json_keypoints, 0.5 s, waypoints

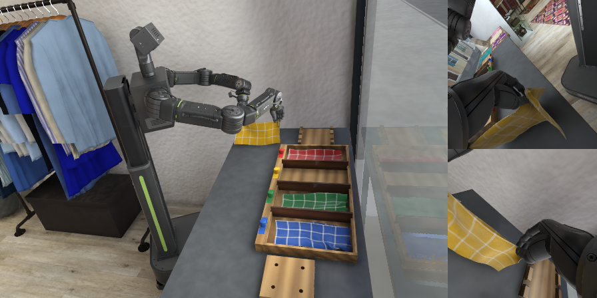R 620 -48 128, 0 0 -100, 45 89 0, 0, tips 13 37 102, 17 49 105, 3 51 104, -11 46 102, -24 48 92. L 455 32 121, 0 0 -100, 46 89 0, 0, tips 14 -40 104, 18 -56 105, 3 -46 106, -11 -46 102, -24 -48 91. Base. Camera 157 -1466 844, 11 86 -49, 97 -20 -15
{"right": {"points": [620.1, -48.6, 247.5, 615.7, -57.1, 127.5, 624.7, -39.3, 127.6], "thumb": [13.2, 37.4, 102.1], "index": [17.3, 49.1, 104.7], "middle": [3.1, 50.8, 104.3], "ring": [-10.7, 46.1, 102.2], "little": [-23.5, 47.5, 91.8]}, "left": {"points": [455.3, 32.2, 241.0, 459.9, 40.9, 121.0, 450.7, 23.2, 121.0], "thumb": [14.1, -40.5, 103.7], "index": [17.9, -56.1, 105.0], "middle": [2.8, -46.3, 106.2], "ring": [-10.8, -45.7, 102.0], "little": [-23.6, -47.9, 91.4]}, "base": [0.0, 0.0, 0.000]}

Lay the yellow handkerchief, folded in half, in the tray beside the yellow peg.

{"right": {"points": [610.5, -69.1, 315.7, 606.0, -77.5, 195.7, 615.0, -59.7, 195.8], "thumb": [13.8, 41.2, 100.8], "index": [17.0, 44.5, 103.1], "middle": [3.2, 49.8, 103.8], "ring": [-10.7, 46.0, 102.2], "little": [-23.6, 47.5, 91.8]}, "left": {"points": [447.8, 16.0, 306.0, 452.2, 24.9, 186.0, 443.1, 7.1, 186.0], "thumb": [13.8, -50.0, 99.4], "index": [17.7, -51.8, 104.0], "middle": [3.7, -41.6, 103.6], "ring": [-10.9, -45.6, 102.1], "little": [-23.6, -48.6, 91.3]}}
